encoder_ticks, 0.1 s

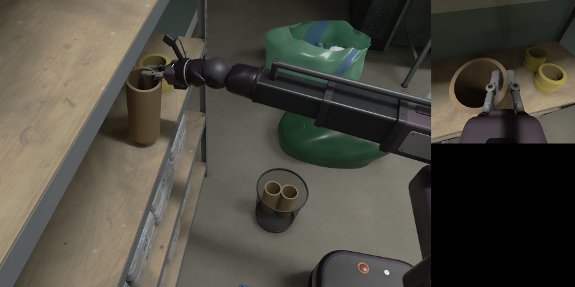R joints -78 121 123 2 -16 -2, 231 894 1183, 18 94 -27, 98 -19 0, 11. Torso joints 737. Camera -421 604 1743, 62 11 -77, 19 -98 2
1155,121,123,2068,1867,2026,11,737

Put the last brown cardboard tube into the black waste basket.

1173,98,99,2072,1855,2026,0,738
